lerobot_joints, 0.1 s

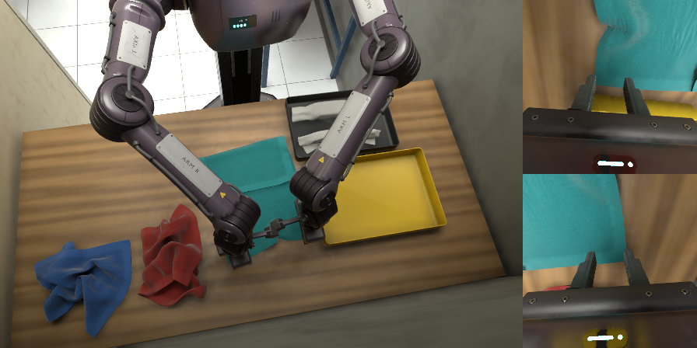R joints 97 18 -123 65 -64 18 45, 597 -165 60, 0 0 -100, 100 7 0, 38. L joints 97 -2 -127 57 -61 25 61, 584 23 61, 0 0 -100, -100 5 0, 38. Torso joints 730. Base. Camera 723 -164 1012, -31 11 -94, 25 97 3
{"right_j1.pos": 96.7, "right_j2.pos": 18.5, "right_j3.pos": -122.7, "right_j4.pos": 64.6, "right_j5.pos": -63.9, "right_j6.pos": 18.2, "right_j7.pos": 44.7, "right_grip.pos": 35, "left_j1.pos": 97.3, "left_j2.pos": -2.0, "left_j3.pos": -127.0, "left_j4.pos": 57.3, "left_j5.pos": -60.8, "left_j6.pos": 25.1, "left_j7.pos": 60.6, "left_grip.pos": 34, "t1.pos": 729.7, "forward.pos": 0.0, "left.pos": 0.0, "turn_left.pos": 0.0}

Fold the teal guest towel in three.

{"right_j1.pos": 97.4, "right_j2.pos": 18.7, "right_j3.pos": -122.3, "right_j4.pos": 64.9, "right_j5.pos": -64.7, "right_j6.pos": 18.4, "right_j7.pos": 44.6, "right_grip.pos": 35, "left_j1.pos": 97.9, "left_j2.pos": -1.7, "left_j3.pos": -126.2, "left_j4.pos": 57.8, "left_j5.pos": -61.8, "left_j6.pos": 25.1, "left_j7.pos": 60.3, "left_grip.pos": 34, "t1.pos": 706.0, "forward.pos": -0.1, "left.pos": -0.1, "turn_left.pos": 0.0}
